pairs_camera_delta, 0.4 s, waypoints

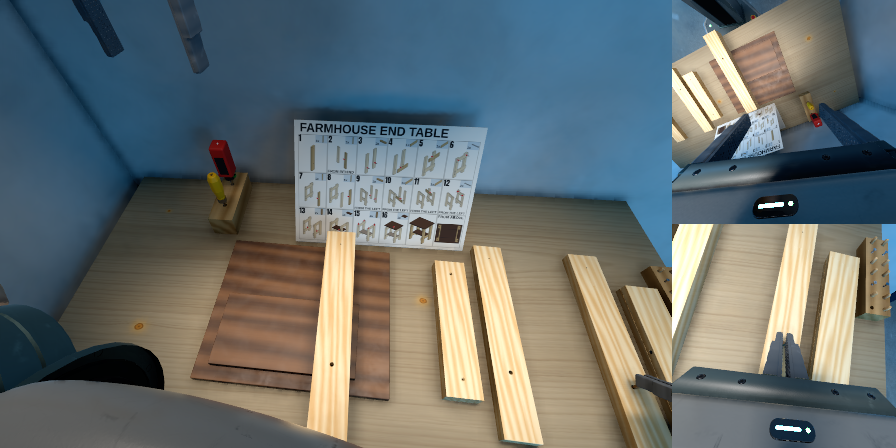R 636 324 670, 3 12 99, 100 6 -4, 6. L -244 -229 438, 0 60 80, -95 -25 20, 128. Base. Head 19 53. Camera 801, 0 -60 -80

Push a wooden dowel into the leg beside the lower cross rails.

R: position x=-1 y=+4 z=+6 grip=-6 | L: position x=+0 y=+0 z=+0 | base forward=+0 left=+0 turn_left=+0.0
